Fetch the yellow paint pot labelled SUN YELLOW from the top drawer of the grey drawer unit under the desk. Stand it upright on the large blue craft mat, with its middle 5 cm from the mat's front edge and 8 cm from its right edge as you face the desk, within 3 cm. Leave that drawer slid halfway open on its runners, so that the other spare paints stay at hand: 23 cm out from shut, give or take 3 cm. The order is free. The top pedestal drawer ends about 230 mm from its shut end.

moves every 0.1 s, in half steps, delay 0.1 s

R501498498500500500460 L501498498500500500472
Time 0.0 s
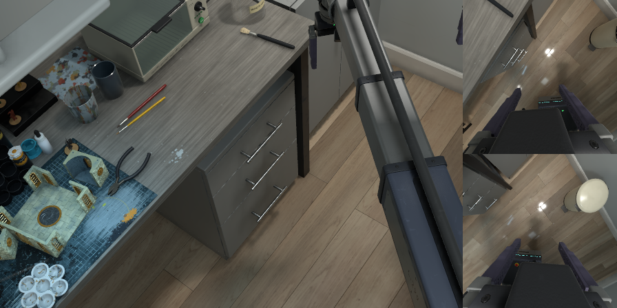C555 R619739492500600500599500512080e622676467 L534739482500600500599500512080e538676456

R488498498501502503460 L494498493503500499500
R470498495502506505460 L484496486506502500500
R444496495503510510500 L470496476513504500500
R426496492505512515460 L459494468517506500500
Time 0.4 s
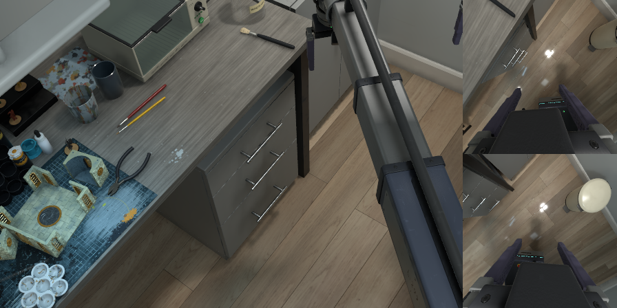C555 R615739492498600501600502510071e620676466 L532739480500600503599500511076e536676454

R405494491506516519500 L447492459522508497500
R391492490506520524500 L437490451526508499500
R385488490506520524500 L432486447528508500500
R383486489506520524500 L430484447528510500500
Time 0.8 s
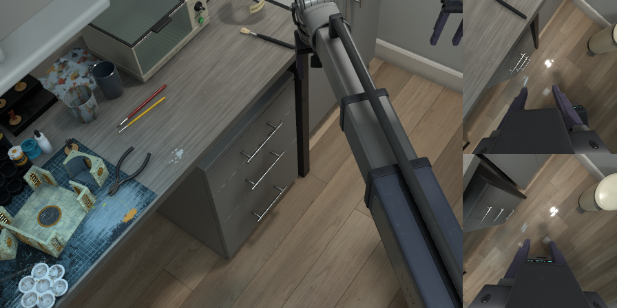C555 R596738490485599505599515498036e612676463 L521738472502598518600497506052e527676439

R385484490506520524500 L430480447529510498500
R386484490506520524500 L430478447530510498500
R384482492508520524500 L430476447530508498500
R386478492508520524500 L432472447530508500500
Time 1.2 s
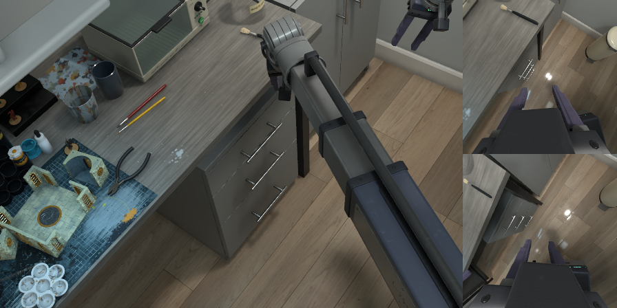C555 R573736488471595513594531486036e599676457 L507734461505593537600495498052e515676417

R386476490507520526500 L434470448528508500500
R386474490506520525500 L434466448528510500500
R388474491506520524500 L434466448528510500500
R388472493506520524500 L434464448528508500500
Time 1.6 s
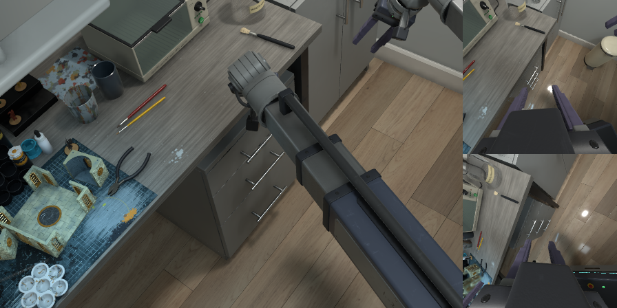C555 R549732487458588522585546475036e586676450 L494729451508584554600496491052e503676398

R390470492508520524500 L436462449529508498500
R390468492508520524500 L436458449529508498500
R390466492506520524500 L436458449526508499500
R390464492506520524500 L438456450526508499500
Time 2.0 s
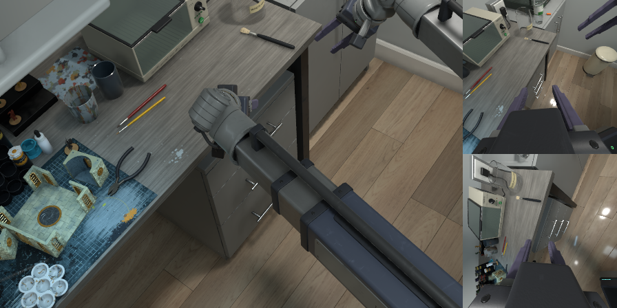C555 R527726485449579533572560466036e573677444 L480722441513572569599497485052e490677381

R396466492507520522500 L442458453523508500500
R407468494507518522500 L449462458522508499500
R423472495505514517500 L463468467517506500500
R442478496503510514500 L470474476513504498500
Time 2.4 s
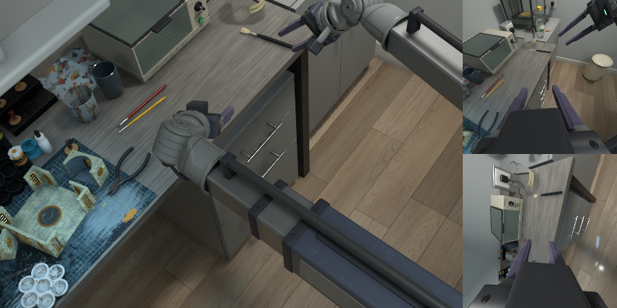C555 R507720484443570543558571460036e558676437 L469714432517560578598499479052e478676368

R465484498503506510500 L484482486509502499500
L492492493
L501496498
hold
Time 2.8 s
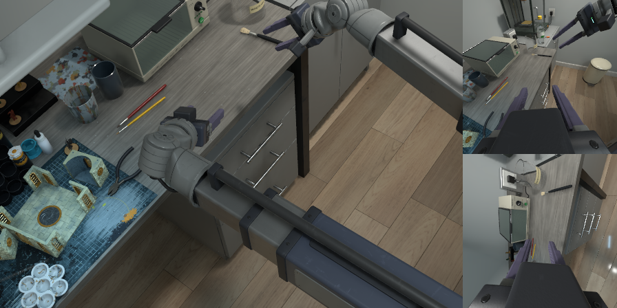C555 R500718484441567546553575459036e551676435 L466712429519556581597500477052e474676363

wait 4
R504498499 L504496499
hold
hold
hold
L502498501
R503500499 L503502499
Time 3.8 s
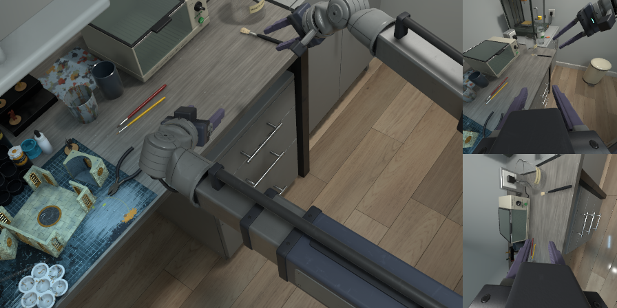C555 R500718484441567546553575459036e552676435 L466711429519556581597500478052e474676363

R503508499e498510499 L503508499e500510500
R503516499e498518499 L503514499e500518500
R500522500e498526499 L502522501e500526500
R500530500e498532499 L500528500e500532500
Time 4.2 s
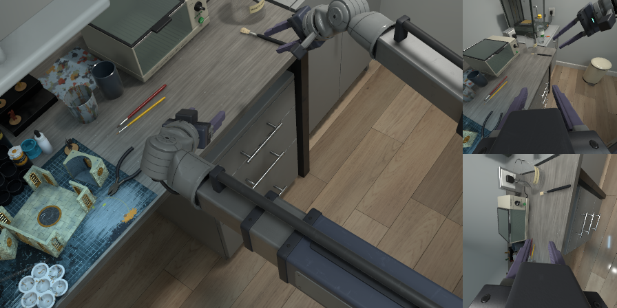C555 R501721484441567546553575459036e552678434 L466714429519556581597500478052e474678363

R502536501e498540499 L502536501e500540500
R503542499e498542499 L503542499e500542500
R503548499e497546501 L503548499e501546503
R503556499e495548502 L501554498e501548504
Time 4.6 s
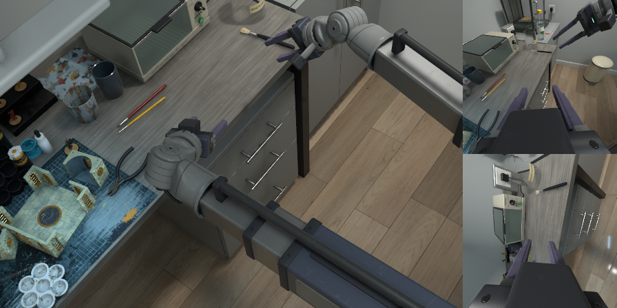C555 R500729484441567546553575459036e552685435 L466722429519556581597500478052e474685363

R502558501e494548504 L502558501e501548504
R502556501e495548502 L502556501e501548504
R502554501e497548501 L502552501e499548502
R501550498e498548499 L503548499e500548500
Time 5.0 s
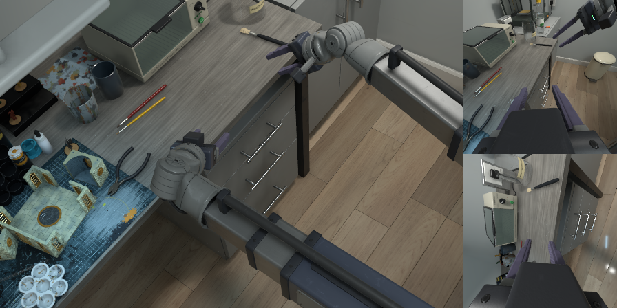C555 R501739484442568545554573458036e551695435 L466733429519557580597500478052e474695364

R501552498e498548499 L503552499e500548500
R503552499e498548499 L503552499e500548500
R502552501e499548502 L502550501e499548502
R502552501e500548500 L502550501e500548500
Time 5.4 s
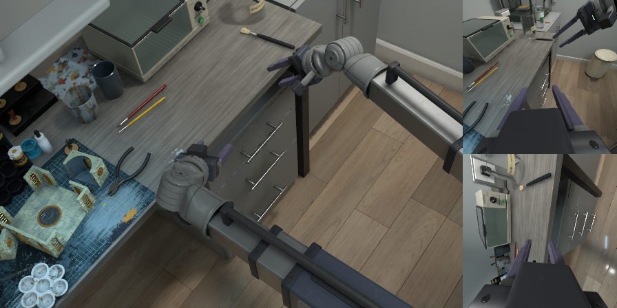C555 R500749484442568545554573458036e551705435 L466743429519557580597500478052e474705364

R502552501e498548499 L500550500e500548500
R502552501e498548499 L501552498e500548500
R502552501e498548499 L501552498e500548500
R503554499e498548499 L503552499e500548500
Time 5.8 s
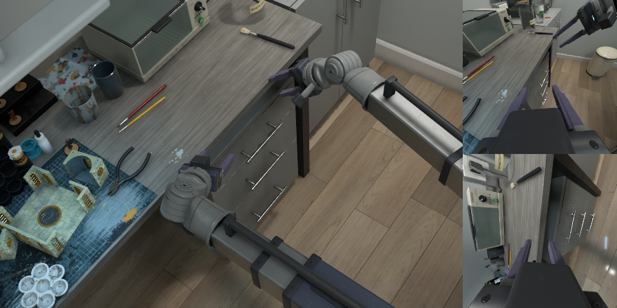C555 R500759484442568545554573458036e551715435 L466753429519557580597500478052e474715364

R503554499e498548499 L502552501e499548502
R503550499e498548499 L502550501e500548500
R500552500e498548499 L502550501e500548500
R500552500e497548501 L503552499e500548500
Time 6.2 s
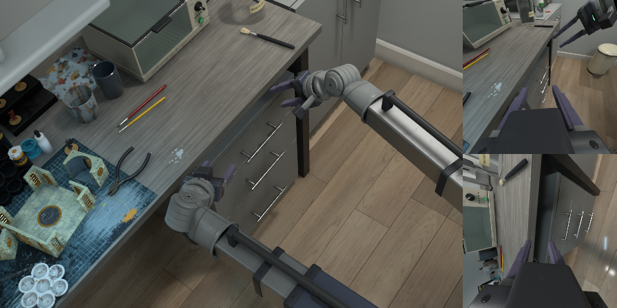C555 R501769484442568545554573458036e551725435 L466763429519557580597500478052e474725364

R500554500e497548501 L501552498e500548500
R503554499e498548499 L501552498e500548500
R503552499e498548499 L500552500e499548502
R502552501e500548500 L502552501e499548502
